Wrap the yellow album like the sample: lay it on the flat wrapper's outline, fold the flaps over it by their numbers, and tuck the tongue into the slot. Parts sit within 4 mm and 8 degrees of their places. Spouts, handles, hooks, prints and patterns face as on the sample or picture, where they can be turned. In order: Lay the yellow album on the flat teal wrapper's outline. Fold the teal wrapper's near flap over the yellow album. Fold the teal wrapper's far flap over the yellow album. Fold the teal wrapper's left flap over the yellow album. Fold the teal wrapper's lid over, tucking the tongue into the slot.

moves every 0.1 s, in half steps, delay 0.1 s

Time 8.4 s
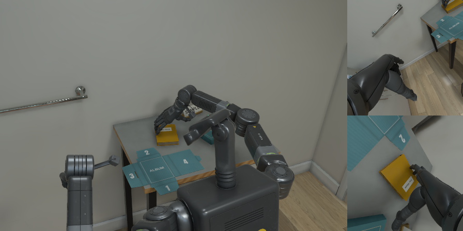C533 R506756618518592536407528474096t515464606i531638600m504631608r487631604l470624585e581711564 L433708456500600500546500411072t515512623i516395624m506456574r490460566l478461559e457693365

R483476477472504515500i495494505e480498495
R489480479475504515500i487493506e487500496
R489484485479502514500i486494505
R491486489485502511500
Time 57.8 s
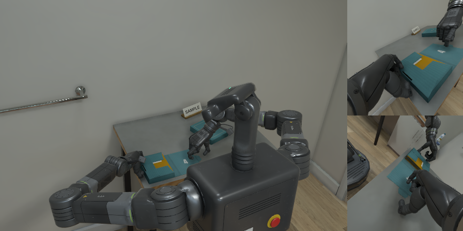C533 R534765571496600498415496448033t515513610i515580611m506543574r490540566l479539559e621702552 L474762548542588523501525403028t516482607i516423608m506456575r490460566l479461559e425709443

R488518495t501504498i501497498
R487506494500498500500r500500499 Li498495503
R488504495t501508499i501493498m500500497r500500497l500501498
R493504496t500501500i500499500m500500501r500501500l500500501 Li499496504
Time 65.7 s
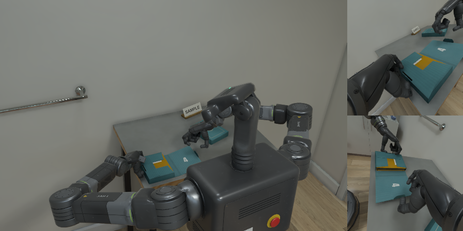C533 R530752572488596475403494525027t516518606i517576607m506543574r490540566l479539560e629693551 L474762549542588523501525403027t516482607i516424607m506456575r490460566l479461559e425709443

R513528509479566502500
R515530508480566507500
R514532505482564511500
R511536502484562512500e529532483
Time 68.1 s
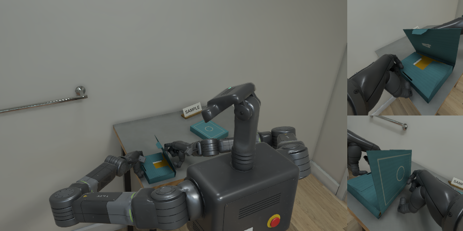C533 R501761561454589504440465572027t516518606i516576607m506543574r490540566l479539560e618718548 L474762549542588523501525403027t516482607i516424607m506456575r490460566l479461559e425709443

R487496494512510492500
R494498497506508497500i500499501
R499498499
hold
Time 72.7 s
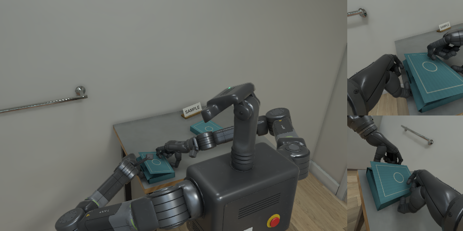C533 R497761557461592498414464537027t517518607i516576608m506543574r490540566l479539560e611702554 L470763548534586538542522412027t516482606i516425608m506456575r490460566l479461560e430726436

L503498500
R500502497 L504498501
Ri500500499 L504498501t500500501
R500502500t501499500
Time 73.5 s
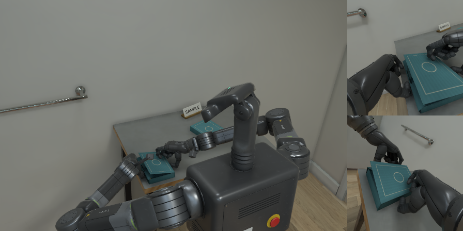C533 R497761558461592498414464537027t517517606i516576607m506543574r490540566l479539560e611702554 L470763549534586538542522412027t516482607i516425608m506456575r490460566l479461560e430726437

Rt500501500i500499501
R500502497
R500504497t499501500 Lt501501499
R501506499
R501506499
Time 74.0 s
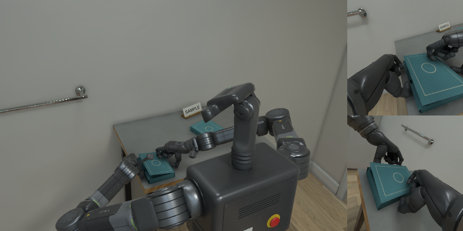C533 R497762557461592498414464537027t516518606i516576608m506543574r490540566l479539560e611703554 L470763549534586538542522412027t516482607i516425608m506456575r490460566l479461560e430726437

R501506499
R500504500
R500506500 L503498500
L506498500
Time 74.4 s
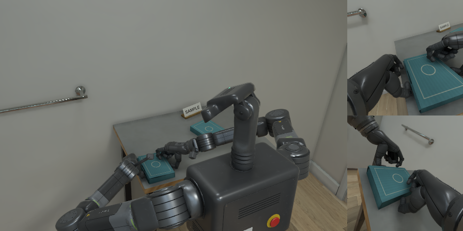C533 R497763557461592498414464537026t515518606i516576607m506543574r490540566l479539560e611703554 L470763549534586538542522412027t516482606i516425608m506456575r490460566l479461560e430726437

R501506499t501499500i499499501
L506498500t501500500
R501508499t502499500 L504498501
Rt502500500
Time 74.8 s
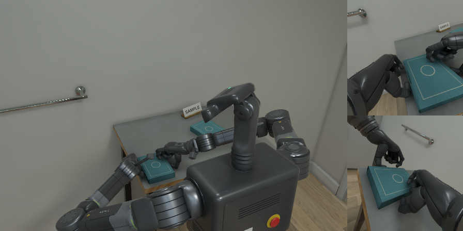C533 R497763557461592499414464537027t515518606i516576607m506543574r490540566l479539560e611704554 L470763549534586538542522412027t516482606i516425608m506456575r490460566l479461560e431726437

R501510499 L504498501
hold
R501512499t502500500
hold
Lt503501500
hold
Rt503500500
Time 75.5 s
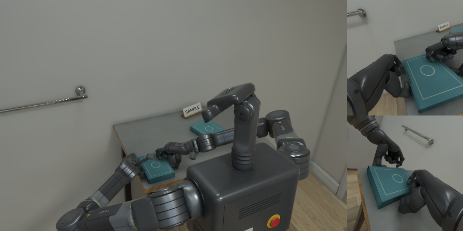C533 R497763557460592499415463537027t516518606i516576607m506543574r490540566l479539560e611704554 L471763549534586538542522412026t515482606i516425608m506456575r490460566l479461560e431726437

hold
Lt503501501
R501510499t503498501i499500502 Lt503502501i500498500
R501506499t502491509i498507510 L500496500t501509508i499493507
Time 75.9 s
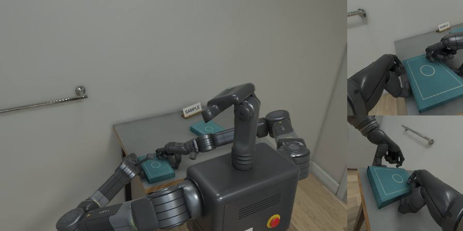C533 R497763557460592499415463537027t516518606i516576607m506543574r490540566l479539560e611704554 L471763549534586538542522412027t516482606i516425608m506456575r490460566l479461560e431726437

R503500500t502484515i498516518 L494494497t500516515i499487515
R507490501t500484516i498513519 L484486488499500501500t499519516i499486516
R514484505497502497500t499491510i501506512 L472472480494500503500t498512511
R527472506494510495500t499494504i502499503 L460450466485498511500t501504504
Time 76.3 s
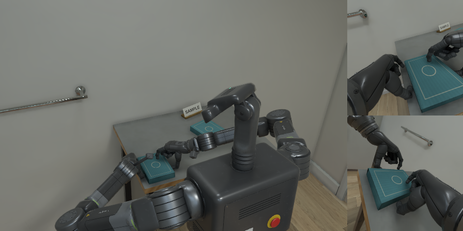C533 R497761557460592499415463537044t519508620i514590624m506543574r490540566l479539560e612703554 L469761548534586538542522412046t515494620i515411622m506456575r490460566l479461560e430725436

R544460505491522495500t499493500i501501499 L455426454475498518500t502499501
R564444501487540494500t499497499e549472493 L462412444470500521500t502498500
R582442499481556488500t498499500 L468416443467500521500t500499500
R586442500478564485500i500502499 L478438459474500517500
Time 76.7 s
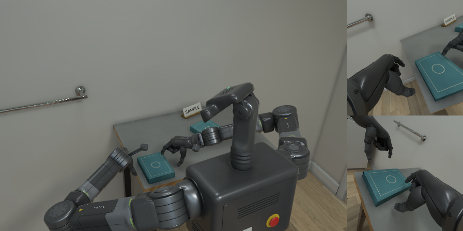C533 R505754558463593499420469551050t518501624i515590626m506543574r490540566l479539560e619698554 L460749539525594525541514410051t516498625i515408625m506456575r490460566l479461560e424713433

R579452499480560487500t498501500 L488464478485500511500t499500500
R557468500485542489500 L494486492
R533482500491524492500 L497494497497502500500
R513492501496510496500
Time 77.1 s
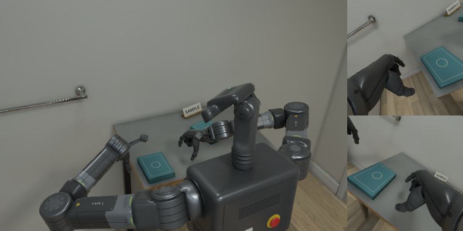C533 R521744559471596499446485583051t515502624i515592625m506543574r490540566l479539560e627692552 L457741533517598513540506409051t515498624i515408625m506456575r490460566l479461560e422706434

R504496498 L501498499500500500500
hold
hold
hold
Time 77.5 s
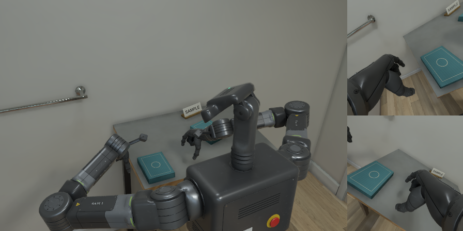C533 R522744559472596498448487584051t515502624i515592625m506543574r490540566l479539560e627692552 L457741533517598513540505408051t515498624i515408625m506456575r490460566l479461560e422706434

hold
hold
hold
hold
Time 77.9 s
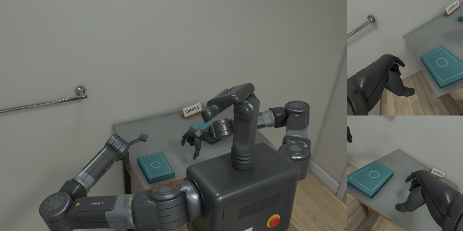C533 R522744559473596498448487584051t515502624i515592625m506543574r490540566l479539560e627692552 L457741533517598513540505408051t515498624i515408625m506456575r490460566l479461560e422706434

hold
hold
hold
hold
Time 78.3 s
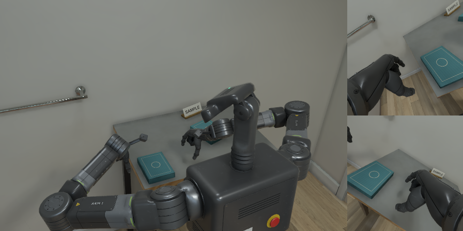C533 R522744559473596498448486584051t515502624i515592625m506543574r490540566l479539560e627692552 L457741533517598513540505408051t515498624i515408625m506456575r490460566l479461560e422706434

done
